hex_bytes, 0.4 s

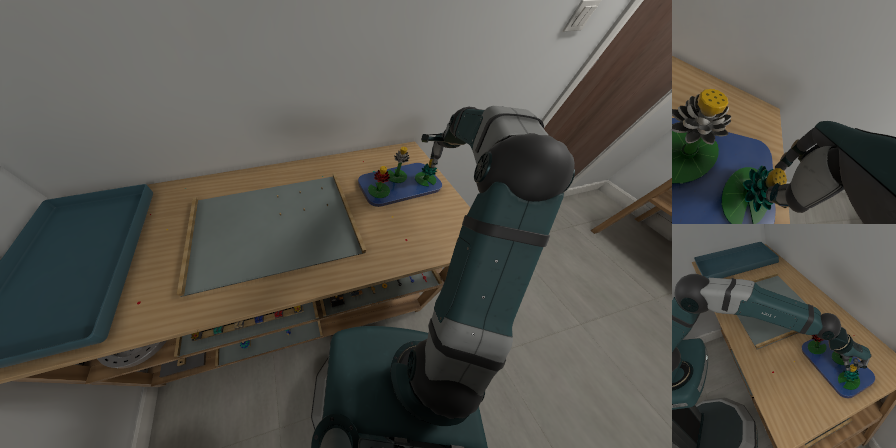R 353 510 673, 0 100 0, 27 0 96, 8, tips 13 31 125, 18 63 126, 7 45 69. Camera 615, 0 80 61, 100 0 0

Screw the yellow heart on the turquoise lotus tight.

801800800800800800DAC7E97038327DD8F683B800800800
